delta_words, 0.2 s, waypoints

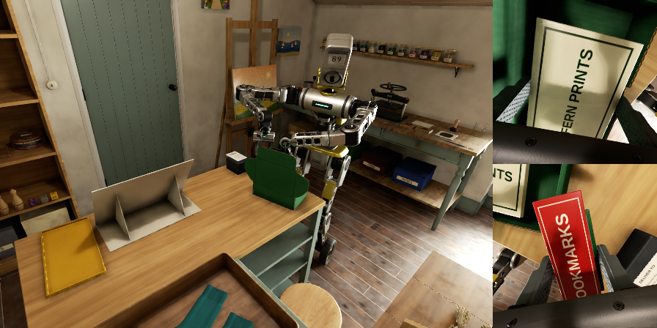R 113 679 1357, -1 99 -11, -99 0 12, 54. L 209 737 1204, 1 100 0, 56 0 83, 104. Base. Camera 845, 2 48 88, 100 -4 0

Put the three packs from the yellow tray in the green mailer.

R left 6 down 2 ccw 9 close 3 L left 3 down 42 near 1 tipaway 0 close 3 B500500500
